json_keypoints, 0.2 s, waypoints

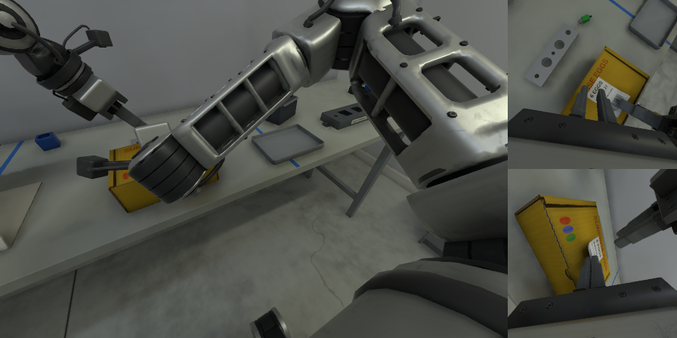R 477 -12 101, 88 8 -47, 47 0 88, 0. L 553 10 138, 20 -46 -87, -92 -39 0, 18. Base. Head -28 42. Camera 114 -39 336, 66 -35 -67, -47 -88 0
{"right": {"points": [371.7, -21.3, 157.1, 472.3, -12.1, 91.6, 481.9, -12.1, 109.5]}, "left": {"points": [529.4, 64.6, 241.6, 535.3, 2.2, 137.5, 570.3, 16.9, 137.6]}, "base": [0.0, 0.0, 0.000], "head": [-0.489, 0.732]}

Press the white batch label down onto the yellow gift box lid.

{"right": {"points": [371.7, -21.3, 155.8, 472.3, -12.3, 90.1, 482.0, -12.3, 108.1]}, "left": {"points": [530.5, 46.0, 231.5, 536.6, -16.6, 127.5, 571.5, -1.9, 127.6]}, "base": [0.0, 0.1, 0.000]}
